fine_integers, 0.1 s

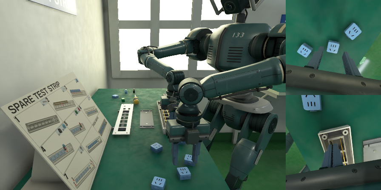R 379 -27 33, 1 0 -100, 86 -51 1, 2. L 540 221 59, 0 -1 -100, -92 39 0, 50. Base. Camera 884 560 402, -49 -82 -30, -86 51 0
37910,-2694,3309,27238,15513,115,161,53987,22119,5882,17286,-26204,79,4969,0,0,0

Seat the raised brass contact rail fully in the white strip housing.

37888,-2801,3310,27234,15520,137,0,53964,22133,5899,17286,-26203,78,4969,2,-1,0
